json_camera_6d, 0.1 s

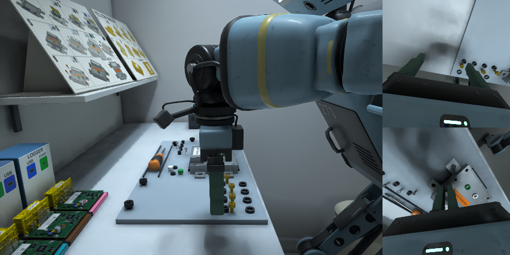R 61 51 838, 4 97 23, 83 10 -55, 8. L 43 109 468, 4 97 23, 6 -23 97, 101. Base. Camera 308, -4 -97 -23
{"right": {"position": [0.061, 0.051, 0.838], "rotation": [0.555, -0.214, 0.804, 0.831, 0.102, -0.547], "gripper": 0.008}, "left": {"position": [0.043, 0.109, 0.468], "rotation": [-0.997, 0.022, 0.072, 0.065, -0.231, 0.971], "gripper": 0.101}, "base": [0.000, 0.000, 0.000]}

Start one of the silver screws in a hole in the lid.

{"right": {"position": [0.061, 0.056, 0.839], "rotation": [0.556, -0.213, 0.804, 0.831, 0.102, -0.547], "gripper": 0.000}, "left": {"position": [0.043, 0.109, 0.468], "rotation": [-0.997, 0.022, 0.071, 0.064, -0.231, 0.971], "gripper": 0.101}, "base": [0.000, 0.000, 0.000]}
